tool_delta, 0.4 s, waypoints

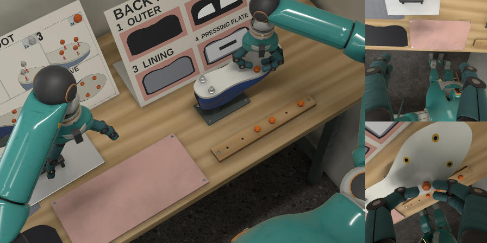R 152 1240 921, 0 100 0, 100 0 0, 22, tips 0 -20 129, 12 19 131, -12 19 131. L -246 1029 560, 0 100 0, 86 0 52, 126, tips 0 75 145, 12 -74 147, -12 -74 147. Base. Camera 1386, -3 85 52, 100 4 0

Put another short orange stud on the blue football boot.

R498500483500500498499t500500500i500500500m500500500
